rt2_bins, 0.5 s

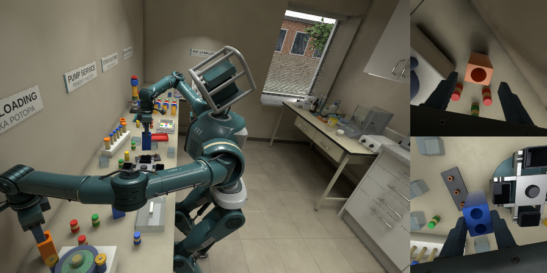R 364 -191 233, 0 0 -100, -18 98 0, 37. L 611 328 146, 0 -1 -100, 62 -79 1, 64. Base. Camera 218 766 762, -16 -87 -48, -98 10 14

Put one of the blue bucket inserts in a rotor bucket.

0 123 170 122 127 128 100 182 128 128 128 128 128 128 107 128 128 128
